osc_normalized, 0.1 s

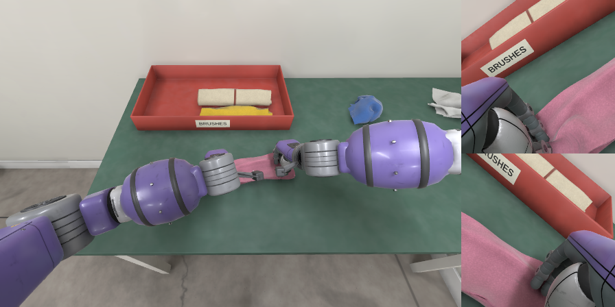R 473 -154 19, 0 0 -100, 99 16 0, 30, tips 15 24 125, 21 69 125, 4 69 126, -13 70 122. L 444 24 15, 1 0 -100, -99 -17 -1, 0, tips 19 -42 123, 21 -55 125, 5 -44 123, -13 -47 121. Base. Head 0 54. Camera 140 0 549, 59 0 -81, 0 -100 0

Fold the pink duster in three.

[-0.001, 0.000, -0.009, 0.000, 0.000, 0.000, 0.38, 0.000, 0.000, 0.000, 0.000, 0.000, 0.000, 0.000, 0.000, 0.000, 0.000, 0.000, 0.000, 0.000, 0.000, 0.000, 0.000, 0.000, 0.000, 1.00, 0.000, 0.000, 0.000, 0.000, 0.000, 0.000, 0.000, 0.000, 0.000, 0.000, 0.000, 0.000, 0.000, 0.000, 0.000, 0.000, 0.000]
